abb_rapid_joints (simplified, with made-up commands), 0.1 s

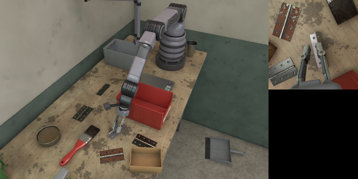R joints 45 79 50 -16 29 -149, 459 -495 50, 19 -37 -91, -89 -45 0, 14. Camera 1002 -596 763, -71 24 -66, 32 95 0
MoveAbsJ [45.0,78.5,50.3,-16.1,28.6,-149.2], v10, fine, tool0;
g_MoveTo 14.0;

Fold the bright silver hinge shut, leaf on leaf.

MoveAbsJ [44.3,79.9,48.6,-16.5,29.1,-148.3], v80, fine, tool0;
